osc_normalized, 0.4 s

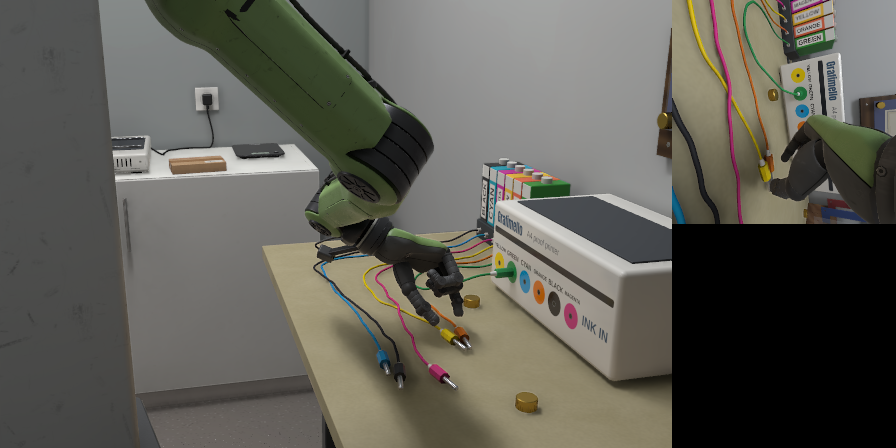R 178 -602 43, -68 -13 -72, 14 -99 4, 16, tips 16 25 125, 15 69 126, 6 43 74, -10 40 66. Base. Camera -643 -54 461, 87 -40 -28, -42 -91 -1

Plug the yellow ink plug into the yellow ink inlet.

[0.002, 0.024, -0.114, 0.052, -0.037, -0.040, 0.62, -0.005, -0.018, 0.000, 0.001, 0.016, -0.001, 0.000, 0.000, 0.000, 0.000, 0.000, 0.000, 0.000, 0.000, 0.000]
